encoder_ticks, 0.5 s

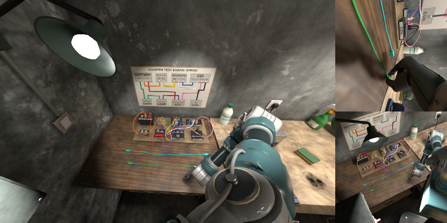R joints 47 76 -122 120 11 -97 111, 158 -464 17, -48 -53 -70, 74 -68 0, 0, tips 15 36 124, 16 56 125, 7 44 68, -10 40 60, -21 40 54. Torso joints 839. Base. Camera 117 -59 718, 58 -47 -66, -63 -77 0
2582,2917,657,3414,2177,939,3314,0,15,36,124,16,56,125,7,44,68,-10,40,60,-21,40,54,839,0,0,2048

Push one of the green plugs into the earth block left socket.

2641,3158,727,3615,2115,1018,3201,0,19,68,108,23,25,108,7,45,64,-11,42,56,-21,41,52,839,0,0,2048
